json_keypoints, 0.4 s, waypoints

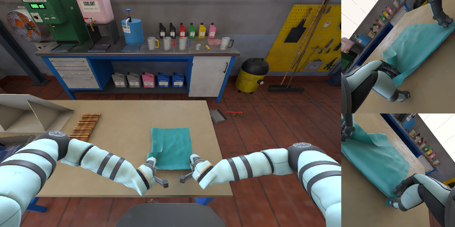R 337 -106 864, 0 0 -100, 100 1 0, 15, tips 13 26 104, 18 53 106, 4 53 105. L 321 82 864, 0 0 -100, -100 0 0, 42, tips 12 -12 104, 18 -66 106, 3 -67 105. Base. Head 0 45. Camera 86 0 1503, 69 0 -72, 0 -100 0
{"right": {"points": [336.6, -106.3, 984.4, 319.7, -106.2, 864.3, 354.3, -106.0, 864.5], "thumb": [12.5, 25.6, 104.2], "index": [17.6, 52.9, 105.7], "middle": [3.6, 52.6, 105.2]}, "left": {"points": [320.4, 82.5, 984.3, 289.9, 82.1, 864.2, 351.7, 82.3, 864.4], "thumb": [12.2, -12.2, 104.3], "index": [17.6, -66.4, 105.5], "middle": [3.3, -66.7, 105.4]}, "base": [0.0, 0.0, 0.000], "head": [0.001, 0.785]}

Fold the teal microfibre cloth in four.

{"right": {"points": [334.7, -106.4, 982.3, 315.5, -106.4, 862.3, 354.6, -106.1, 862.4], "thumb": [12.5, 23.6, 104.2], "index": [17.6, 55.8, 104.7], "middle": [3.6, 55.6, 105.2]}, "left": {"points": [320.7, 82.6, 984.4, 290.0, 82.1, 864.3, 352.1, 82.4, 864.4], "thumb": [12.3, -11.9, 104.4], "index": [17.5, -67.1, 105.5], "middle": [3.3, -67.0, 105.4]}}
